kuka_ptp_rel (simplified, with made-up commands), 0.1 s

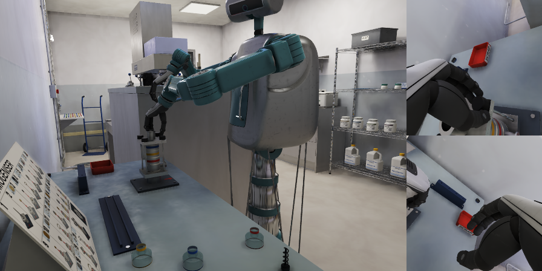R joints 68 60 -53 133 59 -92 59, 418 -231 343, 0 0 -100, 100 8 0, 38, tips 14 20 124, 24 73 125, 7 73 125. L joints 72 10 -84 95 41 -71 53, 457 -75 207, -1 0 -100, -83 55 1, 23, tips 16 -27 124, 24 -66 125, 7 -65 126. Torso joints 448. Base. Camera 490 1068 393, -20 -96 -18, -98 21 -3

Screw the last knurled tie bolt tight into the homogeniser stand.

R: PTP_REL {A1 0.02, A2 -0.06, A3 -0.02, A4 -0.05, A5 -0.02, A6 -0.02, A7 -0.01}
L: PTP_REL {A1 -1.19, A2 -4.21, A3 0.82, A4 -2.86, A5 -3.86, A6 -8.87, A7 10.62}
L: GRIP(14.5)
L: SET_thumb({thumb_x 0.1, thumb_y -2.2, thumb_z 0.0})
L: SET_index({index_x 0.0, index_y 2.0, index_z 0.0})
L: SET_middle({middle_x 0.0, middle_y 3.0, middle_z 0.0})
